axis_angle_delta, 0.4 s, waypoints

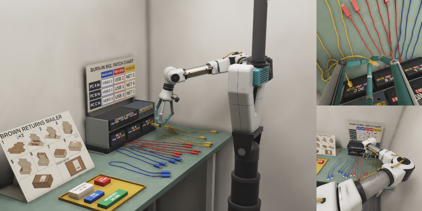R 619 -337 104, 17 12 -98, 69 69 20, 8, tips 0 -9 199, 15 3 202, -6 5 200. Base. Camera -510 1583 781, 50 -83 -25, -86 -51 0

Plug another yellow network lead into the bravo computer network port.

position: 6.7 2.3 -3.7; rotation: 0.02 -0.01 -1.00 26.2; gripper: 0.6; thumb: 0.0 0.8 -0.3; index: -2.5 -0.9 -1.0; middle: 2.2 -0.5 -0.9
base: 0.0 -0.1 0.0
